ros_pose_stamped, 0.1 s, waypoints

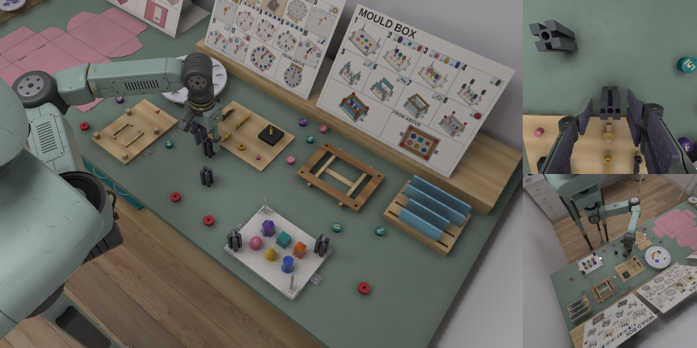R 639 77 59, 0 0 -100, 0 100 0, 44. Base. Camera 113 -516 987, 46 36 -81, 61 -79 0
pose: {position: {x: 0.6393, y: 0.0768, z: 0.0590}, orientation: {x: 0.002, y: -1.000, z: -0.002, w: 0.001}}
gripper: {position: 0.0445}
base: {forward: 0.0000, left: 0.0000, turn_left: 0.000}

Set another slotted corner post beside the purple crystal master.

pose: {position: {x: 0.6393, y: 0.0768, z: 0.0530}, orientation: {x: 0.002, y: -1.000, z: -0.002, w: 0.000}}
base: {forward: -0.0004, left: 0.0001, turn_left: 0.000}
